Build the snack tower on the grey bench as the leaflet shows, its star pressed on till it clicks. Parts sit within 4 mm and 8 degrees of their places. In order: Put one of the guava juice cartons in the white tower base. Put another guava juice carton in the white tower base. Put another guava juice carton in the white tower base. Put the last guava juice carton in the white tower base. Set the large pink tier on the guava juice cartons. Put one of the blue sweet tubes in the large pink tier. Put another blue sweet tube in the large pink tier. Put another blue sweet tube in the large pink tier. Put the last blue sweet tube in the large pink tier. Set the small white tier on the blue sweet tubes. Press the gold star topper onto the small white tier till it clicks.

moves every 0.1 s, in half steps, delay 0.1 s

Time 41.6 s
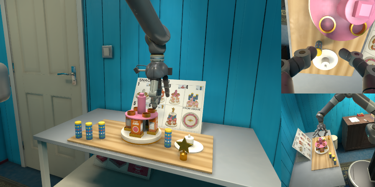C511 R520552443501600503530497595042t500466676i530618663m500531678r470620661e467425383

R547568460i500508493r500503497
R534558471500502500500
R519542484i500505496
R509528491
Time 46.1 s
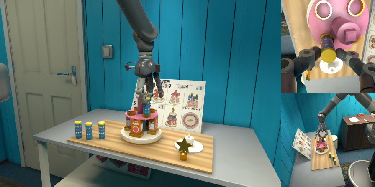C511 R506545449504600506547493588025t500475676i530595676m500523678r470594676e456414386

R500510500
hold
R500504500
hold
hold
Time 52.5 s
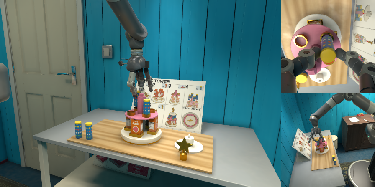C511 R495541473502600504547496588025t500474676i530594676m500523678r470594676e451422398

R500510500
R500514500
R500514500
R500516500
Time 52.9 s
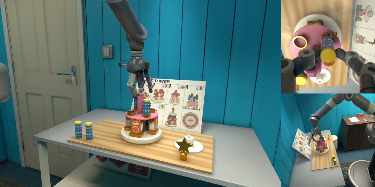C511 R495544473502600503547496588025t500474676i530594676m500523678r470594676e451423398

R500518500
R500516500
R500512500
hold
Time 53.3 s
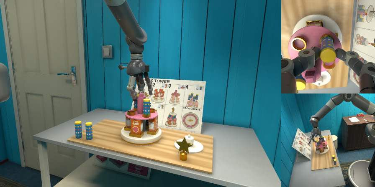C511 R495546473502600504547496588025t500474676i530594676m500523678r470594676e452424399

hold
Rt500504499m500493498
R500500500t500501499m500498499
R500498500t500499500m500501500
R500494500t500498500m500502500
R499480498t500497500m500503500
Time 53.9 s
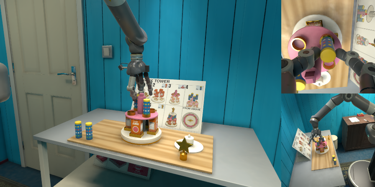C511 R495546473502600504547496588028t500473676i530594676m500524678r470594676e451424399

R494466497500498500500t500496500m500504500
R468464490500490500500t500494500i500514493m500507500r500513493
R439474482500482500500i500520489r500517491
R416498476500476500500t500496500i500522486r500522488
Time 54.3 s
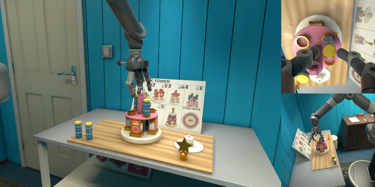C511 R490539472502600504542496591037t500469676i530600674m500529678r470599673e447417395

R405522473498474501500i500516489r500515490
R402540472498472501500i500512491r500512491
R405546473498472501500i500508494r500508493
R406548472498474501500
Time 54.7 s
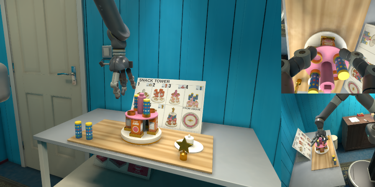C511 R469544466501600504522496597043t500466676i530622660m500532678r470619661e441411394

R407550474500474500500r500504497
R407554474500474500500
R409554473498474501500i500500499
R410552475498474501500
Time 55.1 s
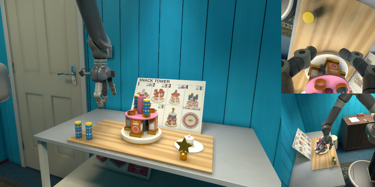C511 R451554461501600504505496600043t500466676i530624657m500532678r470625657e437410396

R413548476500474500500i500501499
R425542478500478500500i500505496
R439536482500484500500i500505496
R458526488500488500500i500503497
